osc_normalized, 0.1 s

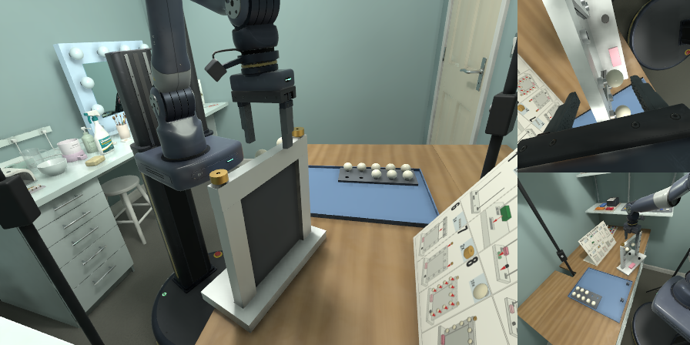R 505 -61 294, 1 0 -100, -100 -8 -1, 79. Base. Camera 843 -413 454, -66 62 -43, 72 68 -12

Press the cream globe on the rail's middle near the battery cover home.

[-0.005, 0.002, -0.003, 0.000, 0.000, 0.000, -0.44, 0.000, 0.000, 0.000]
